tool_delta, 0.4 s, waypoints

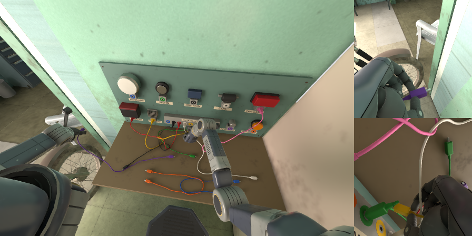R 65 675 462, -40 49 77, -2 84 -54, 0, tips 18 35 108, 18 56 109, 7 43 65, -10 41 57, -21 40 52. L -515 579 388, 16 85 50, 98 -10 -15, 2, tips 19 -33 108, 19 -56 109, 7 -45 63, -10 -44 55, -22 -42 50. Base. Camera 757, 0 76 65, 100 0 0

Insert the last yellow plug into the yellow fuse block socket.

R501497490511484461500t504530475i508471474m500501498r499502498l500501499 L500500500500500500498t501484491i504518487m500500500r500500499l500500500 B500500500
